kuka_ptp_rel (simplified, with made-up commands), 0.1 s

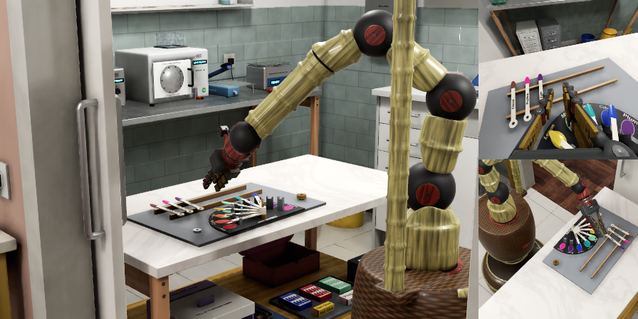R joints -36 -11 50 95 97 -36 116, 613 221 93, 76 -17 -62, -22 -98 1, 21. Torso joints 32. Camera -992 1401 648, 76 -61 -24, -63 -78 -1

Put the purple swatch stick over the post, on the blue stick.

PTP_REL {A1 0.51, A2 1.95, A3 0.16, A4 -2.08, A5 -1.31, A6 1.92, A7 -0.55}
